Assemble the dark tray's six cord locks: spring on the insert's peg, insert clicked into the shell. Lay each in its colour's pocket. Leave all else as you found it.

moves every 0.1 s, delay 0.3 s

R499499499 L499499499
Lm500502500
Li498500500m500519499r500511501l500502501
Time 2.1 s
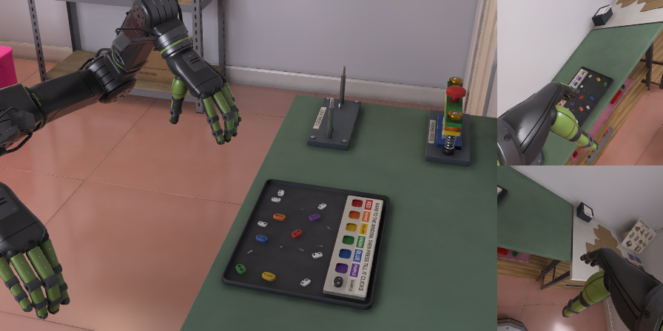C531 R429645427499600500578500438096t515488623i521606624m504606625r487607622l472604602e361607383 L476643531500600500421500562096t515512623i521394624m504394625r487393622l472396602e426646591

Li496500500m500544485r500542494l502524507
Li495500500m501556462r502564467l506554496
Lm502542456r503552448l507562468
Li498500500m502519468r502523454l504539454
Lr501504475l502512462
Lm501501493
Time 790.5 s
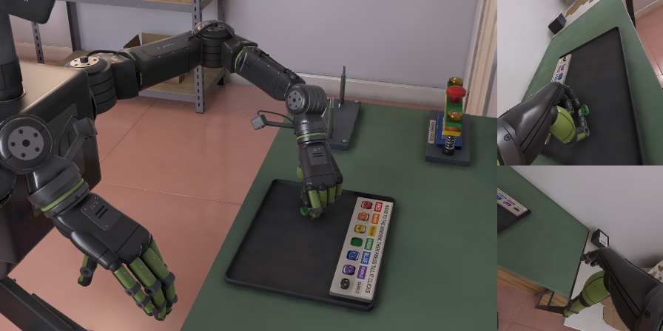C531 R461643421500600500594500466096t515488623i521606624m504606625r487607622l472604602e384626384 L530693536500600496478503597009t517470606i518436608m506457574r490459564l478461558e480637619

L500497500500517500500
L500499500500526500500
L499499500500532500500
L499498500500535500500
L499498500501535500500e520501473
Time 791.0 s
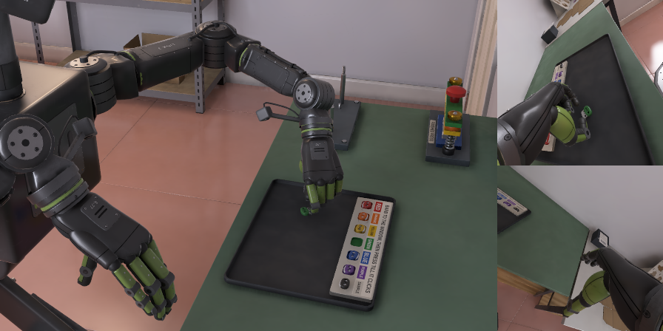C531 R461643421500600500594500466096t515488623i521606624m504606625r487607622l472604602e384626384 L530691537500600496502504600015t518474606i517432608m506457574r490460566l479461559e483638615

L499499499501535500500
L499498499500535499500
L499500500500535500500
L499500501501535500500e515498466
L499500500501535499500
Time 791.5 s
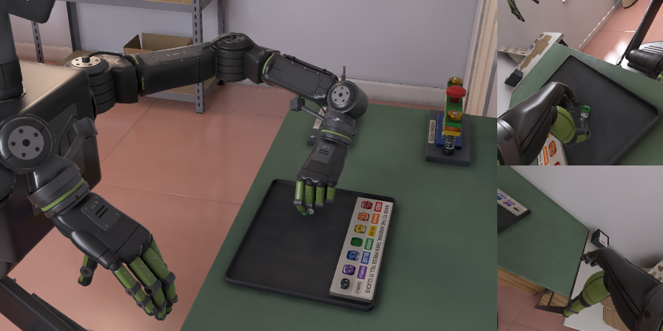C531 R461643421500600500594500466096t515488623i521606624m504606625r487607622l472604602e384626384 L530690536498600497563504578015t518474606i517432608m506457574r490460566l479461559e492640601

L499499500500532499500
L498500500500525500500
L499500501501516500500
L499499501501507500500
hold
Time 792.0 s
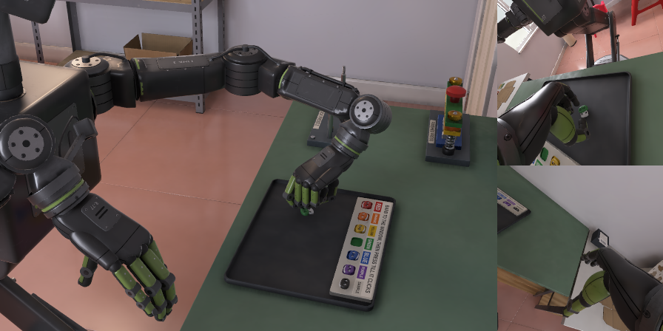C531 R461643420500600500594500466096t515488623i521606624m504606625r487607622l472604602e384626384 L530691536497600498595504530015t518474606i517432608m506457574r490460566l479461559e498640585

hold
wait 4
L497502500500501500500
L494505499
L495506500
L498505500
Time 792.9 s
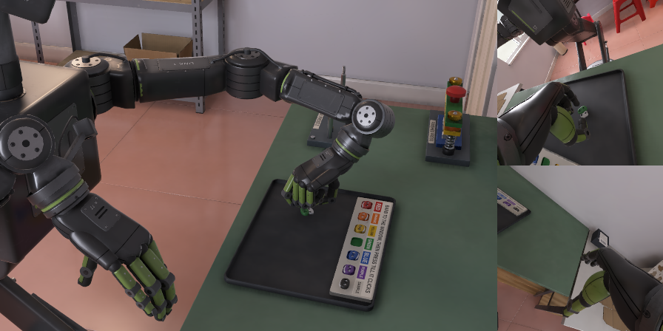C531 R461643421500600500594500466096t515488623i521606624m504606625r487607622l472604602e384626384 L529691536497600499597503523015t518474606i517432608m506457574r490460566l479461559e498640583

L499504501
L499503501
hold
L500499500
Le500496499
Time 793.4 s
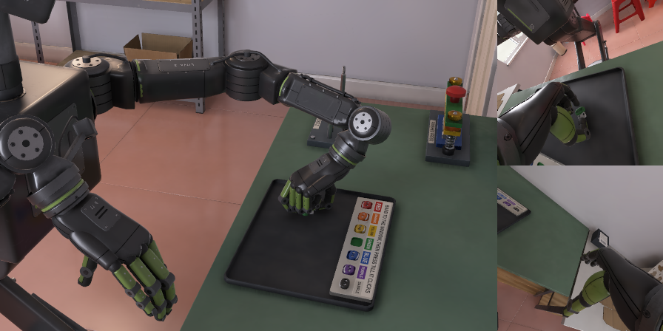C531 R461643421500600500594500466096t515488623i521606624m504606625r487607622l472604602e384626384 L528694536497600499597503523015t518474606i517432608m506457574r490460566l479461559e498641584

hold
hold
hold
Lt500495500i501505500
hold
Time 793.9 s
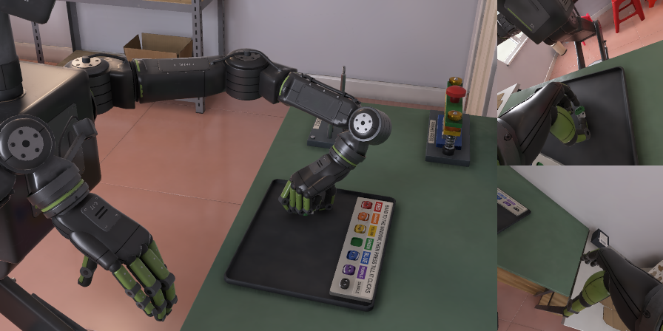C531 R461643421500600500594500466096t515488623i521606624m504606625r487607622l472604602e384626384 L528694536497600499597503523015t518474606i517432608m506457574r490460566l479461559e498640584

hold
Lt500498500i500505500
Lt500502499i500501499
Lt500499498i500503498m500500498r500500498l500500498
Lt500497498i501503498m500500497r500500497
Lt500496499i500504499m500500497r500500497l501500497
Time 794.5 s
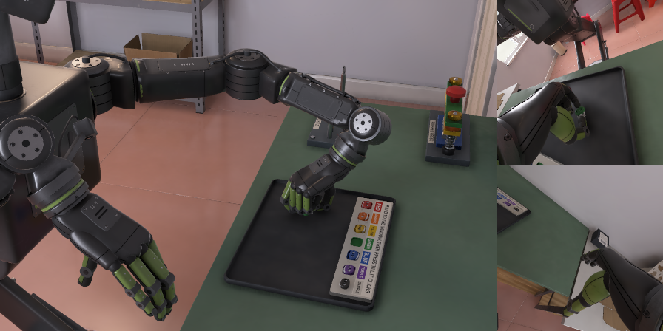C531 R461643421500600500594500466096t515488623i521606624m504606625r487607622l472604602e384626384 L528694536497600499597503523009t517471607i518437608m506457574r490460566l479461559e498640584

Lm500500497r500500497
Lt501497499i501505499m500500497r500500497l501499498
Lt501496499m500500497r500500497l500500498
Lm500500497r500500497l500500498
Lt500496498i501505498m500500497r500499497l500500498
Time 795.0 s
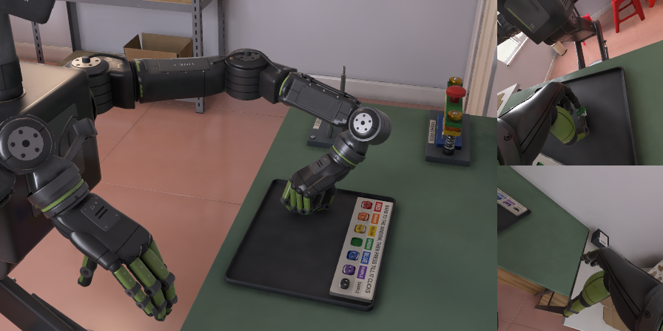C531 R461643421500600500594500466096t515488623i521606624m504606625r487607622l472604602e384626384 L528694536497600499597503523007t518470606i518439607m506456570r490460562l479460556e498640584

Lm500500497r500499497l500499498
Lm500500497l500499498
Lr500499498l500499498
Lm500499498
Lr500499499l500499499
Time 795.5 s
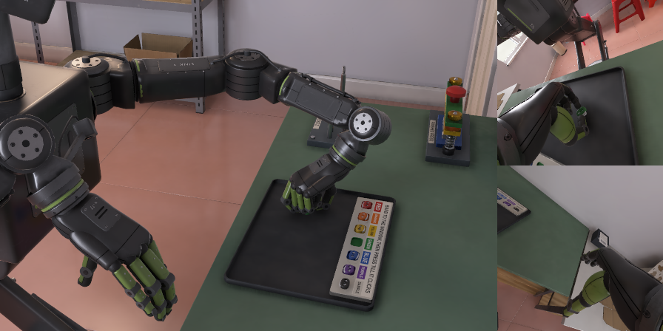C531 R461643421500600500594500466096t515488623i521606624m504606625r487607622l472604602e384626384 L528694536497600499597503523006t518469606i519439607m506456565r490459558l478459553e498640584

Lm500499499r500499499
Lr499498499
hold
hold
hold
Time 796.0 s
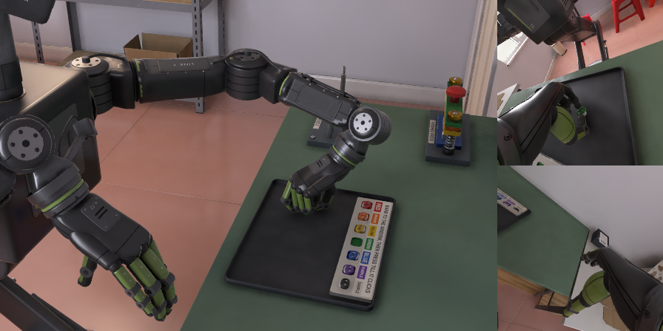C531 R461643421500600500594500466096t515488623i521606624m504606625r487607622l472604602e384626384 L528694536497600499597503523006t518468606i519439607m506455563r489457556l478458551e498640584

hold
hold
hold
hold
hold
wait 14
